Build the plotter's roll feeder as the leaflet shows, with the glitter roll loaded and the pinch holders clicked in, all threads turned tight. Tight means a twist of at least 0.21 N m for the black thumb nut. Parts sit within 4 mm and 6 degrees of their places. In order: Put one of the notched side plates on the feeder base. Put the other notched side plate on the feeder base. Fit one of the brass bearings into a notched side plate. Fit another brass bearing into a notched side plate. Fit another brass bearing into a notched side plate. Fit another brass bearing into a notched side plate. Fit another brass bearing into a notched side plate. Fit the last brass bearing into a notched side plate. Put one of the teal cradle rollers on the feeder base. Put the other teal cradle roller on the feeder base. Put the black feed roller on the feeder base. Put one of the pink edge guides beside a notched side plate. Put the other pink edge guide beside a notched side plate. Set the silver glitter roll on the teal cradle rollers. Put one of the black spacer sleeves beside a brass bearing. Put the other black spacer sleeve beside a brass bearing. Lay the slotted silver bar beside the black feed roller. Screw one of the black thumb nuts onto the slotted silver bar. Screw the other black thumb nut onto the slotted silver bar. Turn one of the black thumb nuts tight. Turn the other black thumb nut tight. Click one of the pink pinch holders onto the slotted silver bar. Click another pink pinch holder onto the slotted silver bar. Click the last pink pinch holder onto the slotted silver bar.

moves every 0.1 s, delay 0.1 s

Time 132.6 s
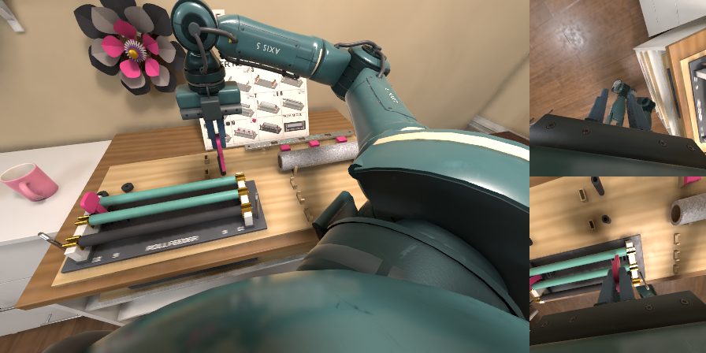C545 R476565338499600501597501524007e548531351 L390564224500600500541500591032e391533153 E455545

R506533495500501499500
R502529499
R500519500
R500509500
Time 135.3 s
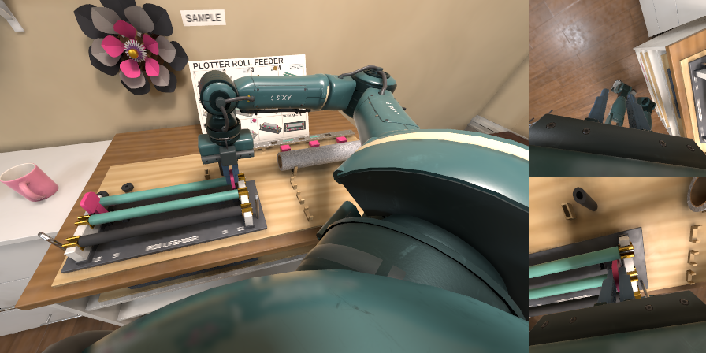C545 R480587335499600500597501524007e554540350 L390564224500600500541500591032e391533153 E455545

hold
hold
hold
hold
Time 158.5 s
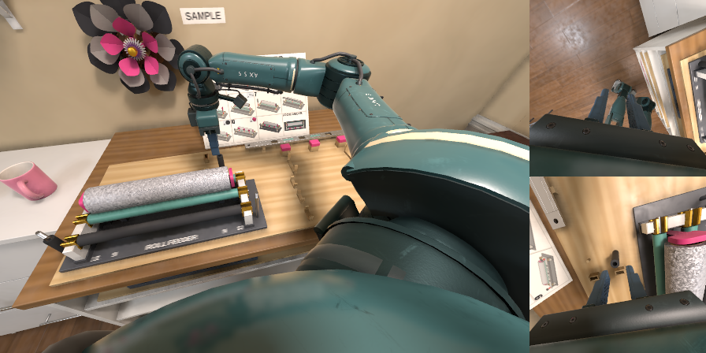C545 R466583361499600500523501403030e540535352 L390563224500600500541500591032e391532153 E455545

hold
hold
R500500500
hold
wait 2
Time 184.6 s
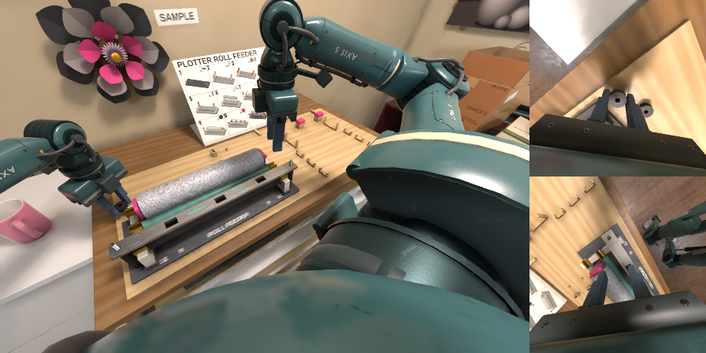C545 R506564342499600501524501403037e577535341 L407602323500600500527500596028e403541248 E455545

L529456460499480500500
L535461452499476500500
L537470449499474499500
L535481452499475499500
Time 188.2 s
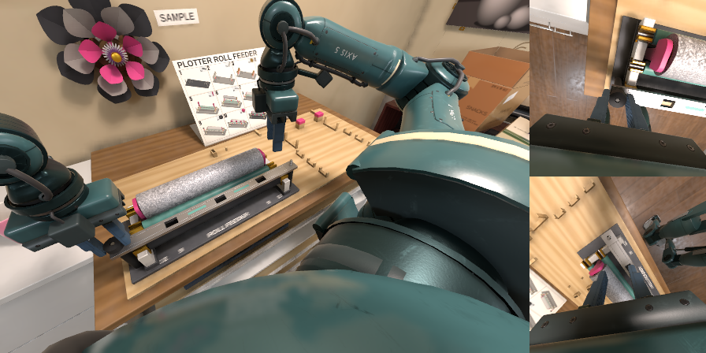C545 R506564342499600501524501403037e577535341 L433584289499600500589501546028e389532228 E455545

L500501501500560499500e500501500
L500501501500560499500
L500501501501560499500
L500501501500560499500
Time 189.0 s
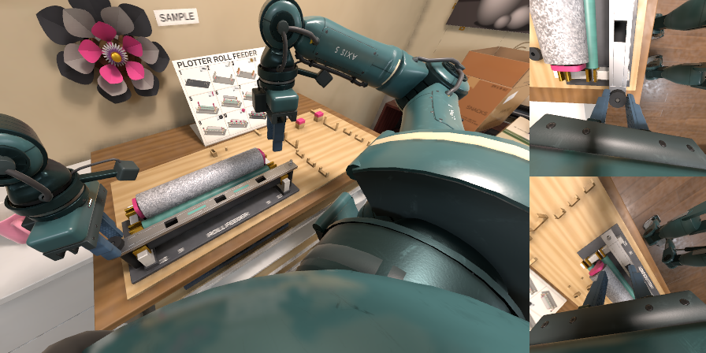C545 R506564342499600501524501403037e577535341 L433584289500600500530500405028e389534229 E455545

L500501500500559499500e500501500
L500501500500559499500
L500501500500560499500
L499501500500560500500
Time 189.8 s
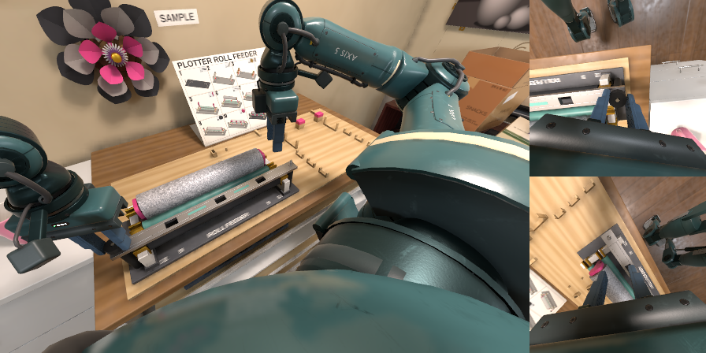C545 R506564342499600501524501403037e577535341 L433584289500600500401500485028e389537228 E455545

L499500501500547500500
L499500501500529500500
hold
L499500501500502500500
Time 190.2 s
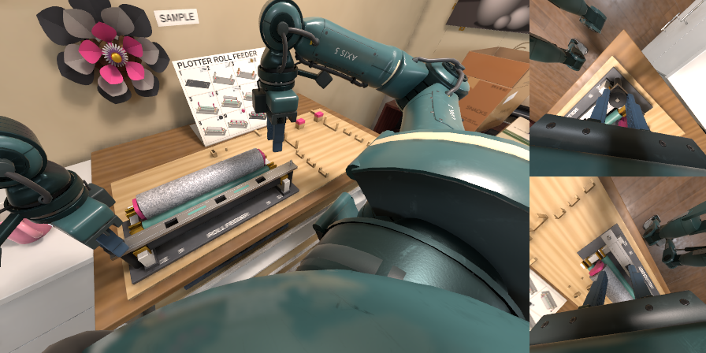C545 R506564342499600501524501403037e577535341 L433584289500600500408500540028e389537228 E455545

hold
hold
L499500501500500500510
L499500501500500500509
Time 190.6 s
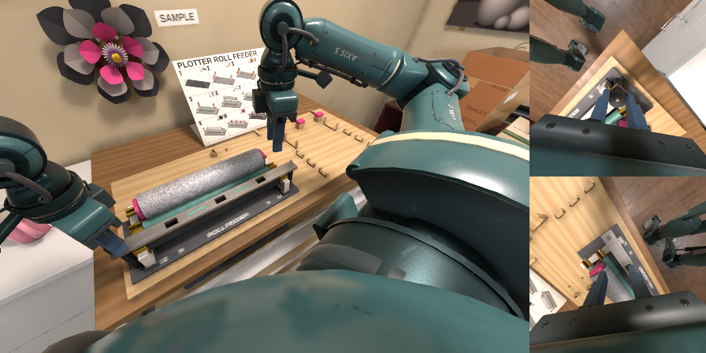C545 R506564342499600501524501403037e577535341 L433584289500600500408500540028e389537228 E455545

L500500500
hold
hold
hold
R493499500500500500503 L500494500
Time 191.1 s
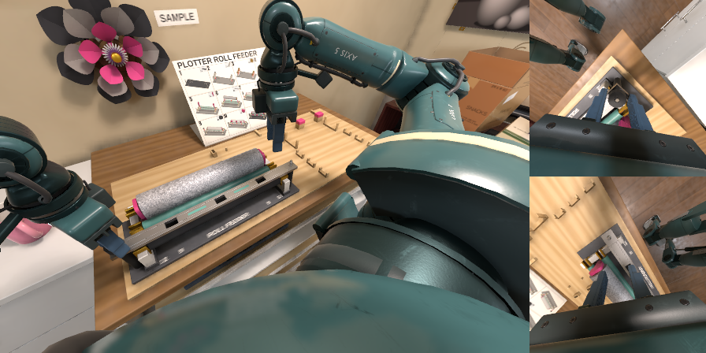C545 R506564342499600501524501403037e578535341 L433584289500600500408500540037e389537228 E455545

R484498499500499500500 L500487499500499500500
R469497499 L497475496500497500500
R456497499500498500500e456490518 L492466490500493500500
R444496498500497500500e444489519 L485461479500485500500e493477479
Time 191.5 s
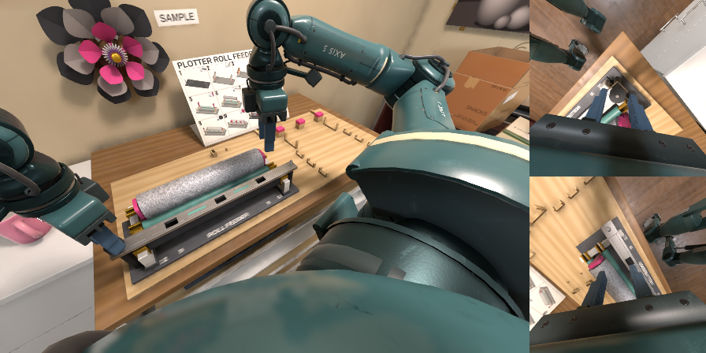C545 R499563342499600501525501403040e570534345 L432579288500600500408500538037e388535228 E455545

R437496497500497500500e437491516 L479463468500478500500e488479465
R434501496500497500500e437488510 L472472458500472500500e486482452
R434507497500497500500e440487503 L467483452500467500500e487482440
R434519498501497501500 L465492449499464500500e490490435
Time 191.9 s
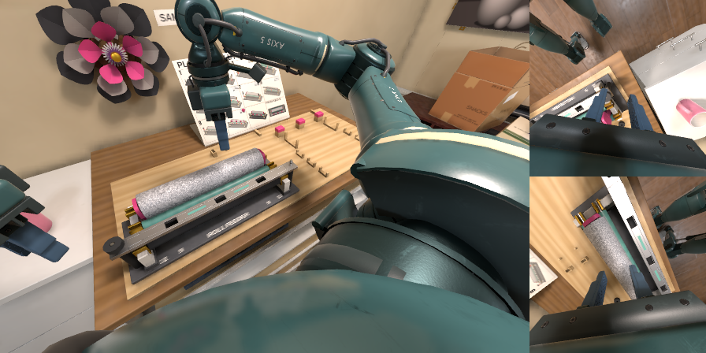C545 R474562340500600500529500404040e545529351 L424564275500600500400500509037e384526214 E455545

R434531498501497501500 L465498448500464500500e494502433
R434540498500497501500 L465501449500464500500e499508434
R434542498500497501500 L465500449499464500500e505507436
R438543498500497501500 L466500448499464499500
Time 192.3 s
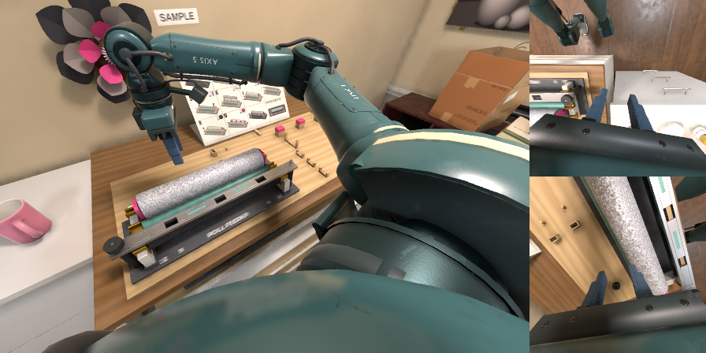C545 R446573339500600500533500406040e519530349 L409562253499600501409500458037e382525185 E455545

R444544498501498501500 L466500450500465500500
R456543499501498501500 L469500455500469500500
R470539500 L474501462499474500500
R485529501 L482506474499482500500
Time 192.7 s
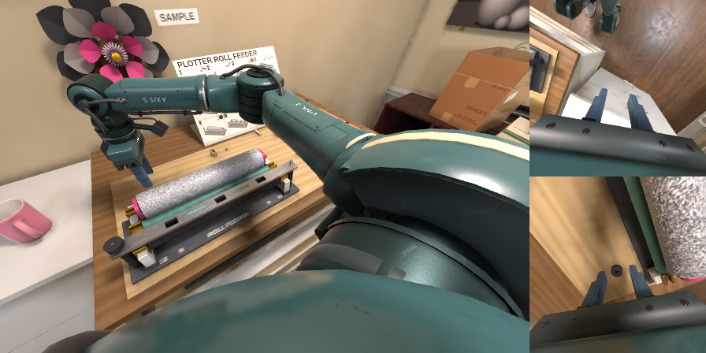C545 R420593338501600501537500407040e494540338 L394562230500600501445501416037e389531157 E455545

R495520501 L489510484499489501500
R499510502 L495508493499495501500
R500503501 L499503498500498500500
hold
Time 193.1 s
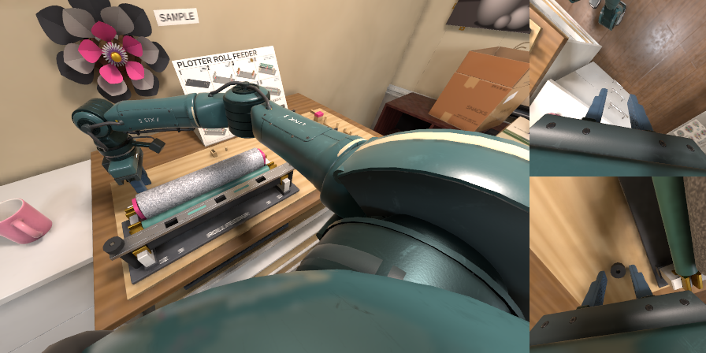C545 R418600338500600501537501407040e493542337 L390564224499600500458499409037e391532153 E455545

L500500500
hold
hold
hold
R498506499499496500500
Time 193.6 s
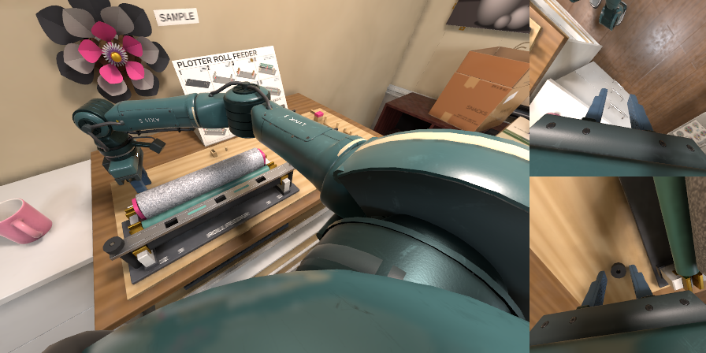C545 R418600338500600501537501407040e493542337 L389565224500600500459500409037e392533152 E455545

R495512498499492500500
R496516498
R499514500500498501500
R500508500
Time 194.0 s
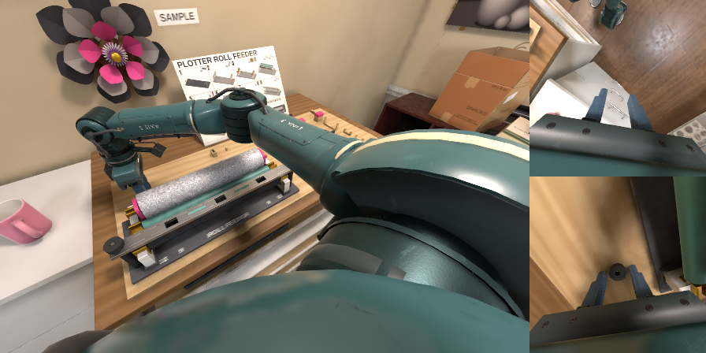C545 R416605337500600500543500410040e492545336 L390565224500600500459500409037e392533152 E455545

hold
R500500500
R500500500500500499460
hold
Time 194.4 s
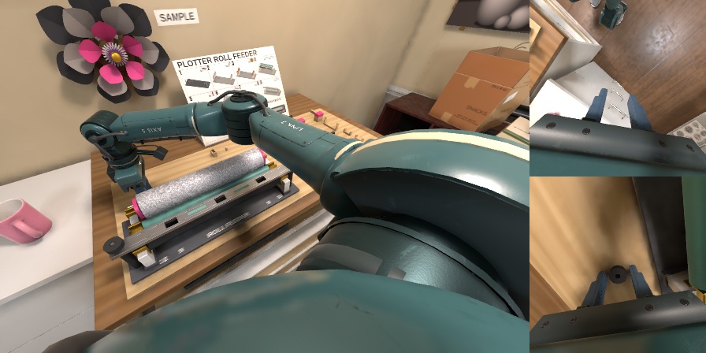C545 R416607338499600500544501410040e492546336 L390565224500600500459500409037e392533152 E455545

hold
hold
hold
hold
R500494500
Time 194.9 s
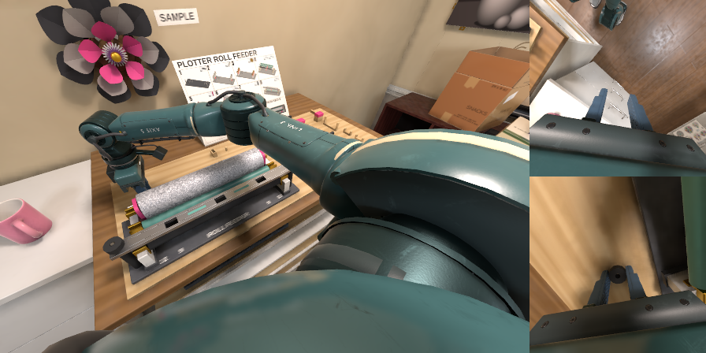C545 R416607337500600500544500410028e492546336 L390564224500600500459500409037e391533152 E455545

R500487500
R500475500
R501465500500499500500
R504458500500498500500
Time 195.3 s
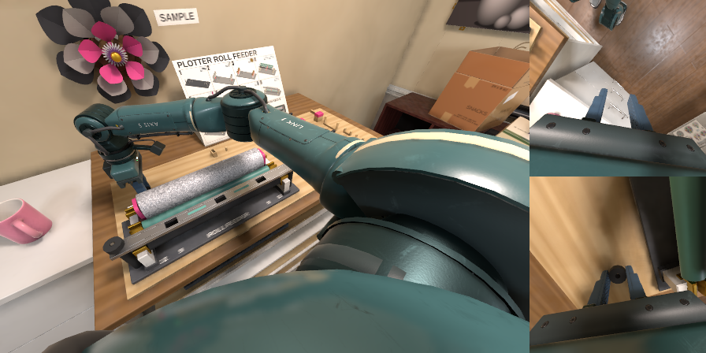C545 R416601338500600500544500410028e492543336 L390564224500600500459500409037e392533152 E455545

R510457501500496500500
R522457502500491500500
R534460503500486500500
R548470505500481499500
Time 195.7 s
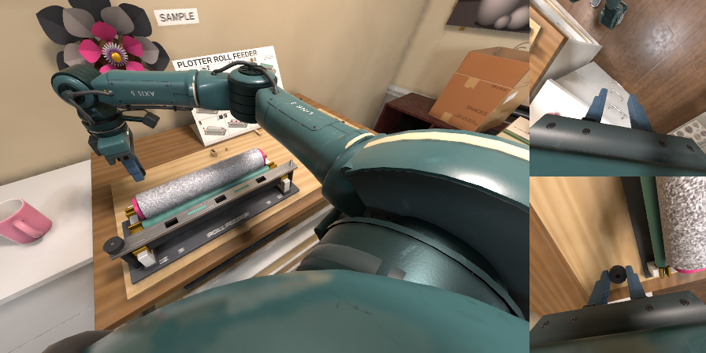C545 R421583338499600501550501413028e497534340 L390565224500600500459500409037e392533152 E455545

R557480505499477499500
R561491506499475499500
R563497506500474499500
R563501506500474499500
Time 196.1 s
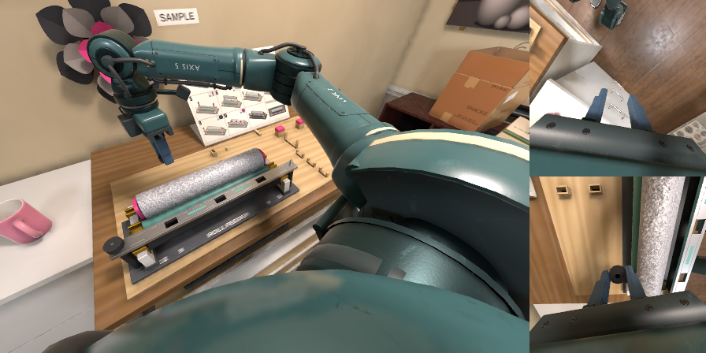C545 R443573340499600501574501433028e518531349 L389565224500600500459500409037e392533152 E455545

R563501505499475499500
R563501505499475499500
R563501506500474499500
R563501506500474499500
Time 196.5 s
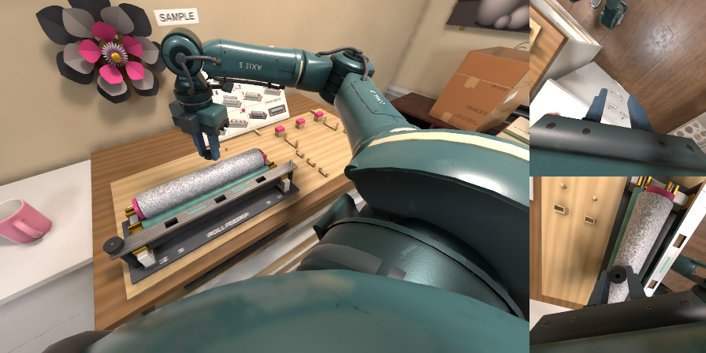C545 R470573343499600501594501465028e544533351 L389565224500600500459500409037e392533152 E455545

R563501505500474499500
R563501505500474499500
R561501506500475499500
R554501505499478499500
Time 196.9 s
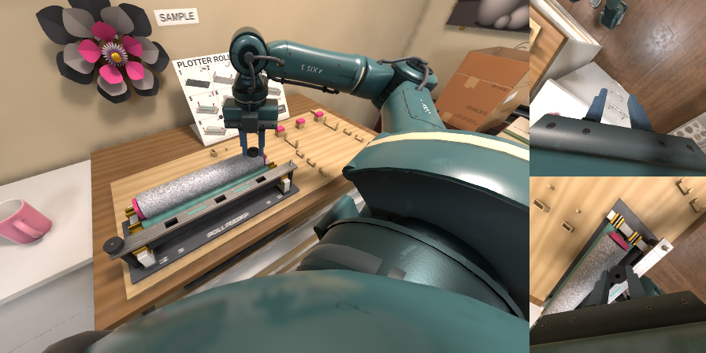C545 R500574346499600501600501507028e577536342 L389564224500600500459500409037e391533152 E455545

R547502504499481499500
R533506503500486499500
R520510502500492499500
R509508501500496500500
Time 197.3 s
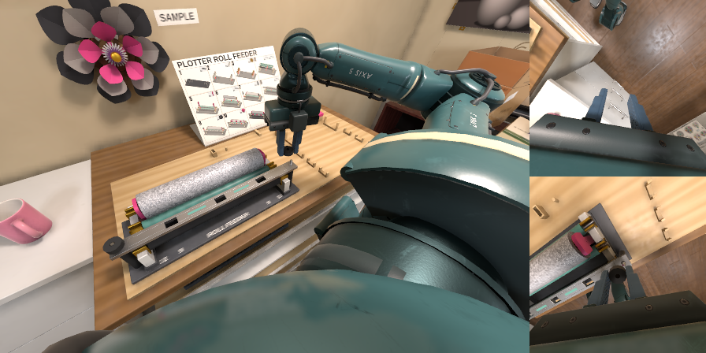C545 R516575347499600501595500530028e589537333 L389564224500600500459500409037e391533152 E455545

R503503500500499500500
hold
hold
hold
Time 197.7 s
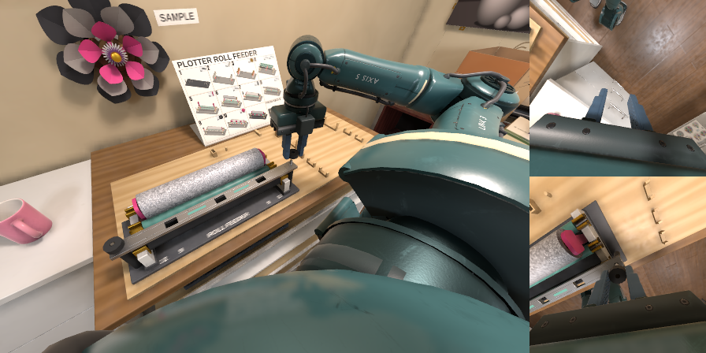C545 R519577347500600501594500533028e591537331 L389564224500600500459500409037e391533152 E455545

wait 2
R499503500
R498505500
R499506500
R499507499499500501500
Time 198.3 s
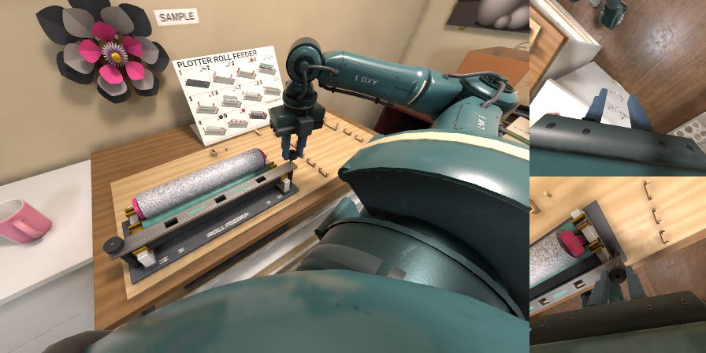C545 R518578347500600501594500533028e591537331 L390564224500600500459500409037e391533152 E455545

R500509499
R500510500
R500509500
R500506500
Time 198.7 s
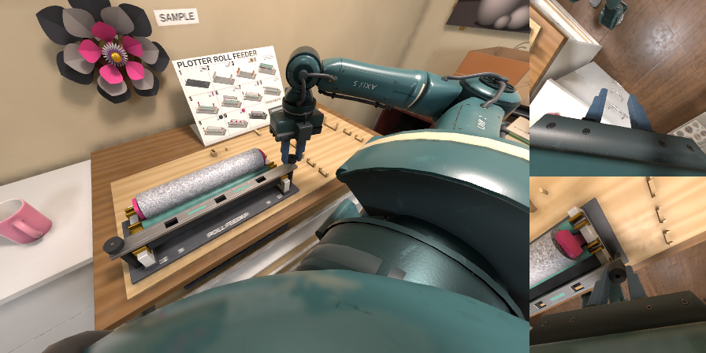C545 R518581347499600500594501533028e591537331 L389564224500600500459500409037e391533152 E455545

hold
hold
hold
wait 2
L502500503500495500504
